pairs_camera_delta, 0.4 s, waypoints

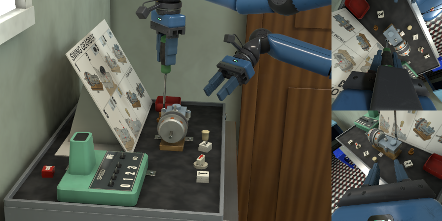R 139 -51 1560, -65 69 -32, -65 -28 71, 42. L 1 -138 1464, -4 93 36, 53 33 -78, 30. Base. Camera 596, 2 -94 -35

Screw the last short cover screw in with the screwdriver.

R: position x=+0 y=+0 z=+0 | L: position x=+0 y=-7 z=-1 rotation rx=+0.6 ry=-19.5 rz=-7.8 grip=-30 | base forward=+0 left=+0 turn_left=+0.0
